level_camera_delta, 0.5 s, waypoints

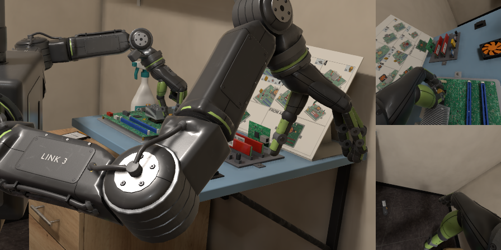R 207 259 790, 0 100 0, 99 0 13, 96, tips 15 -12 123, 21 106 124, 4 106 125, -13 107 122, -28 104 102. L -19 421 1513, 0 100 -1, -97 0 26, 3, tips 19 -38 124, 23 -58 126, 5 -55 124, -10 -43 56, -22 -42 51. Base. Camera 1253, 2 28 96, 100 -7 0

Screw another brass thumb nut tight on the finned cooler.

R500500500 L501499498500513500497t489478490i498515494m500507496r500500500l501501501
